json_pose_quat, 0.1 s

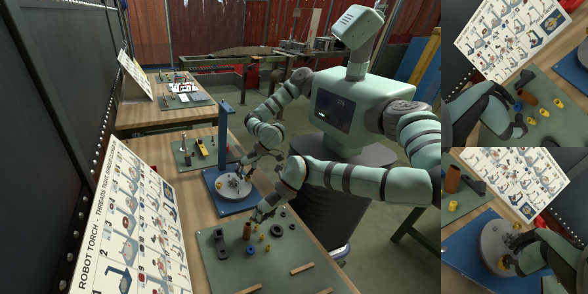R 466 3 69, 1 0 -100, 99 -15 1, 15, tips 13 34 100, 20 61 105, 6 61 105. L 515 227 85, 0 0 -100, -98 -19 0, 12, tips 14 -22 90, 14 -56 91, 5 -37 62. Base. Camera 781 569 624, -28 -79 -55, -95 32 1
{"right": {"position": [0.466, 0.003, 0.069], "rotation": [0.001, 0.758, 0.652, 0.005], "gripper": 0.015, "thumb": [0.013, 0.034, 0.100], "index": [0.020, 0.061, 0.105], "middle": [0.006, 0.061, 0.105]}, "left": {"position": [0.515, 0.227, 0.085], "rotation": [0.002, 0.770, -0.638, 0.000], "gripper": 0.012, "thumb": [0.014, -0.022, 0.090], "index": [0.014, -0.056, 0.091], "middle": [0.005, -0.037, 0.062]}, "base": [0.000, 0.000, 0.000]}

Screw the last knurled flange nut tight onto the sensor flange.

{"right": {"position": [0.463, 0.004, 0.069], "rotation": [0.000, 0.757, 0.653, 0.004], "gripper": 0.045, "thumb": [0.014, 0.002, 0.103], "middle": [0.005, 0.061, 0.105]}, "left": {"position": [0.514, 0.227, 0.085], "rotation": [0.001, 0.770, -0.638, 0.001], "middle": [0.005, -0.036, 0.062]}}
